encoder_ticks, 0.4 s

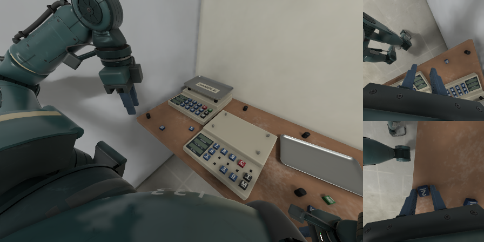R joints 75 67 -102 137 -114 77 -27, 285 -233 16, 0 0 -100, 98 19 0, 32. L joints 102 84 -66 134 119 -114 3, 259 320 279, -1 -1 -100, 80 60 -2, 32. Torso joints 383. Base. Camera 98 45 495, 60 39 -70, 55 -84 0
2903,2807,885,3608,755,2928,1738,32,3209,3008,1297,3574,3398,752,2086,32,383,0,0,2048

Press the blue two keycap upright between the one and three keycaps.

2901,2807,884,3607,753,2927,1737,10,3209,3008,1297,3574,3397,752,2086,32,383,0,0,2048
